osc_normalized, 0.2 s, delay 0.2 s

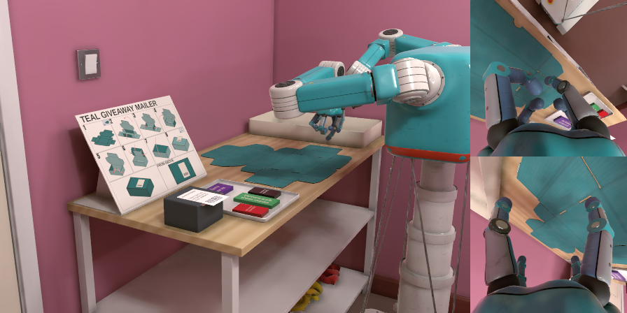R 461 -161 151, 57 1 -82, -1 100 0, 126, tips 0 -73 123, 72 0 123, 0 72 123, -72 0 123. L 336 92 142, 0 1 -100, -100 -1 0, 6, tips 0 0 123, 20 0 91, 0 -19 91, -20 0 91. Base. Camera -319 1627 535, 53 -80 -27, -83 -55 0

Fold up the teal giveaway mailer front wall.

[-0.002, -0.005, 0.001, 0.000, 0.000, 0.000, -1.00, 0.000, 0.000, 0.000, 0.000, 0.000, 0.000, 0.000, 0.000, 0.000, 0.000, 0.000, 0.000, 0.004, -0.003, 0.003, 0.000, 0.000, 0.000, 0.91, 0.000, 0.000, 0.000, 0.000, 0.000, 0.000, 0.000, 0.000, 0.000, 0.000, 0.000, 0.000, 0.010, -0.006, 0.025]
